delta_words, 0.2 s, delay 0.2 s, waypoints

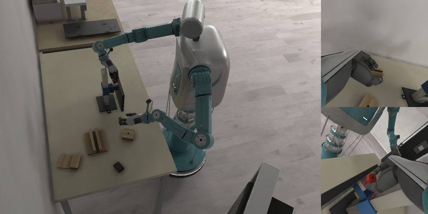R -178 1377 1375, 10 99 -12, 63 -16 -76, 16, tips 15 25 125, 15 69 126, 7 44 74. L -90 1374 1072, -54 57 62, 75 0 66, 30, tips 16 -24 124, 21 -70 125, 4 -69 125. Base. Camera 1596, 7 76 64, 100 -9 0

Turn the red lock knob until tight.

R right 0 cw 2 close 16t501510498i502488497m500500499 L up 1 tipaway 0 open 1t500500500i501500500m500500500 B500500500
